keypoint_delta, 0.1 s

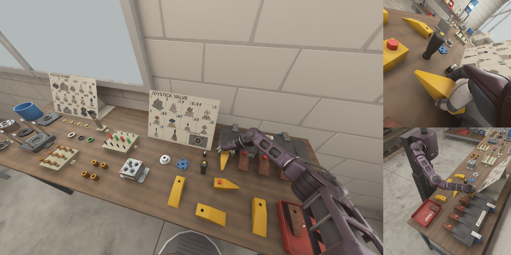R 177 600 377, -2 100 0, -97 -2 25, 40, tips 15 14 105, 21 67 106, 6 67 106, -8 36 47, -18 35 43. Base. Camera 652, 0 71 70, 100 0 0

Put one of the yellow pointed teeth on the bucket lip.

R500499501508500497494500502t500496499i500505499m500505499r500499501l500500500 B500500500
